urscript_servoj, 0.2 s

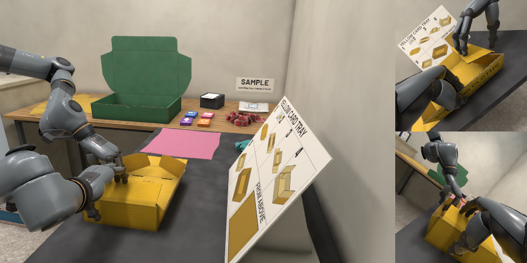R joints 13 17 -5 106 77 -77 -54, 539 -77 72, 11 49 -87, 23 84 50, 80, tips 17 -1 124, 28 94 125, 6 98 124, -17 95 121. L joints 50 59 -81 123 17 -56 77, 509 57 36, 7 -3 -100, -93 35 -8, 0, tips 17 -39 123, 24 -53 124, 6 -52 123, -13 -50 120. Torso joints 633. Base. Camera 721 -630 444, 7 93 -35, 100 -7 1
servoj([0.2242, 0.3006, -0.0861, 1.8416, 1.3362, -1.3417, -0.9393]) # right
rq_move(41) # right
set_thumb([0.017, -0.001, 0.124]) # right
set_index([0.028, 0.094, 0.125]) # right
set_middle([0.006, 0.098, 0.124]) # right
set_ring([-0.017, 0.095, 0.121]) # right
servoj([0.8774, 1.0363, -1.4202, 2.1548, 0.2951, -0.9796, 1.3387]) # left
rq_move(255) # left
set_thumb([0.017, -0.039, 0.123]) # left
set_index([0.024, -0.053, 0.124]) # left
set_middle([0.006, -0.052, 0.123]) # left
set_ring([-0.013, -0.050, 0.120]) # left
set_torso([0.633])
set_base([0.000, 0.000, 0.0000])

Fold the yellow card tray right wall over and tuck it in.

servoj([0.2230, 0.3048, -0.0830, 1.8355, 1.3392, -1.3454, -0.9441]) # right
rq_move(44) # right
set_thumb([0.017, -0.002, 0.124]) # right
set_index([0.028, 0.095, 0.125]) # right
set_middle([0.006, 0.096, 0.125]) # right
servoj([0.8756, 1.0336, -1.4236, 2.1450, 0.3024, -0.9720, 1.3349]) # left
set_thumb([0.020, -0.062, 0.113]) # left
set_index([0.023, -0.036, 0.116]) # left
set_middle([0.006, -0.047, 0.121]) # left
set_ring([-0.013, -0.049, 0.120]) # left
set_base([0.000, 0.000, -0.0004])
